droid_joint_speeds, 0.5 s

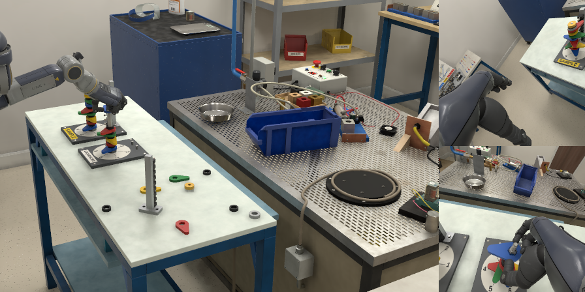R joints -27 57 77 94 -49 -60 25, 546 -433 155, 40 8 -91, 20 -98 0, 19, tips 17 23 107, 17 69 108, 6 44 66, -10 42 59, -22 41 53. L joints 7 105 -81 89 -112 94 -100, 492 -50 342, 0 0 -100, -100 0 0, 96, tips 15 12 123, 21 -106 124, 4 -106 125, -13 -107 122, -28 -104 102. Torso joints 647. Base. Camera -1335 -691 886, 91 -5 -41, -5 -100 2

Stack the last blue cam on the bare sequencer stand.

[-0.04, -0.15, 0.13, -0.11, 0.11, 0.19, 0.06, 0.85, 0.000, 0.000, 0.000, 0.000, 0.000, 0.000, 0.000, 0.000, 0.000, 0.000, 0.000, 0.000, 0.000, 0.000, 0.000, 0.00, 0.00, 0.00, 0.00, 0.00, 0.00, 0.00, 0.00, 0.000, 0.000, 0.000, 0.000, 0.000, 0.000, 0.000, 0.000, 0.000, 0.000, 0.000, 0.000, 0.000, 0.000, 0.000, 0.002, 0.000, 0.000, 0.000]
